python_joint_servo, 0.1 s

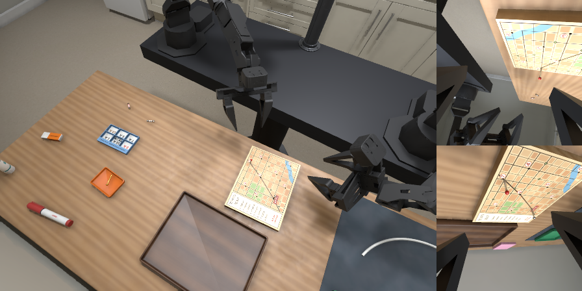R joints 62 21 91 -29 28 40, 373 17 119, 51 48 -72, -68 73 0, 66. L joints 15 12 112 57 68 -116, 382 221 104, -18 -76 -63, 97 -23 -1, 66. Camera 704 138 610, -42 -27 -87, -54 84 -1
right.servo_j([1.080, 0.371, 1.585, -0.499, 0.494, 0.690])
right.gripper.move(0.066)
left.servo_j([0.259, 0.217, 1.948, 0.989, 1.193, -2.031])
left.gripper.move(0.066)

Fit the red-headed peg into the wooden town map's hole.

finish()
